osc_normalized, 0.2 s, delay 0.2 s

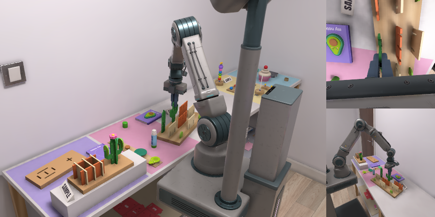R 441 -306 125, 0 0 -100, -99 -12 0, 4. Base. Camera -350 940 831, 51 -74 -45, -82 -58 2

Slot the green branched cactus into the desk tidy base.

[0.084, 0.276, 0.064, -0.002, -0.002, -0.008, 1.00, 0.000, 0.000, 0.000]
